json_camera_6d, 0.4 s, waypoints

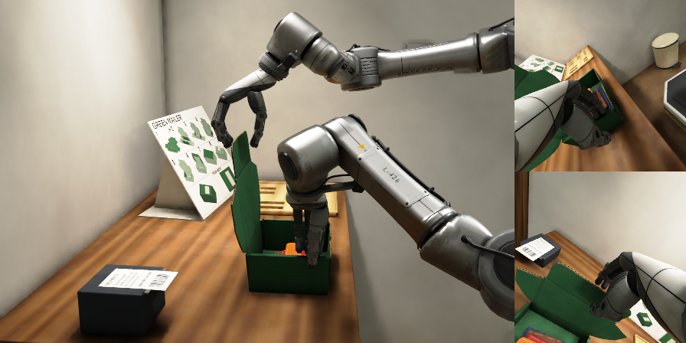R -33 -63 1144, 0 98 22, -99 -2 12, 37, tips 14 24 134, 25 77 135, 7 78 136, -11 78 132. L 103 150 1031, 0 97 23, -10 23 -97, 37, tips 14 -24 134, 25 -77 135, 7 -76 134, -11 -79 131. Base. Camera 463, -1 -98 -22
{"right": {"position": [-0.033, -0.063, 1.144], "rotation": [-0.118, 0.219, -0.968, -0.993, -0.023, 0.116], "gripper": 0.037, "thumb": [0.014, 0.024, 0.134], "index": [0.025, 0.077, 0.135], "middle": [0.007, 0.078, 0.136], "ring": [-0.011, 0.078, 0.132]}, "left": {"position": [0.103, 0.150, 1.031], "rotation": [0.995, 0.028, -0.100, -0.104, 0.230, -0.968], "gripper": 0.037, "thumb": [0.014, -0.024, 0.134], "index": [0.025, -0.077, 0.135], "middle": [0.007, -0.076, 0.134], "ring": [-0.011, -0.079, 0.131]}, "base": [0.000, 0.000, 0.000]}

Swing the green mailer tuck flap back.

{"right": {"position": [-0.035, -0.062, 1.143], "rotation": [-0.118, 0.219, -0.968, -0.993, -0.033, 0.114], "gripper": 0.037, "thumb": [0.014, 0.024, 0.134], "index": [0.025, 0.077, 0.136], "middle": [0.007, 0.078, 0.136], "ring": [-0.012, 0.079, 0.132]}, "left": {"position": [0.103, 0.159, 1.030], "rotation": [0.995, 0.014, -0.097, -0.098, 0.216, -0.972], "gripper": 0.040, "thumb": [0.014, -0.024, 0.134], "index": [0.025, -0.078, 0.135], "middle": [0.006, -0.082, 0.139], "ring": [-0.011, -0.079, 0.131]}, "base": [0.000, 0.000, 0.000]}
